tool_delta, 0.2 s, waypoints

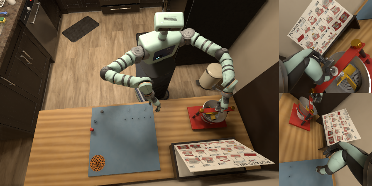R 83 921 334, -12 99 -8, 75 4 -66, 40, tips 13 13 104, 17 66 105, 3 65 105. L 537 975 341, 3 100 -3, -1 3 100, 5, tips 14 -26 90, 15 -50 92, 5 -37 53. Base. Camera 1207, -1 90 43, 100 1 0

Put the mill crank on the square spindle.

R500500500500500500501t500499500i500500500m500500500 L517501503500500500495t500495498i501505497m500500501 B500500500
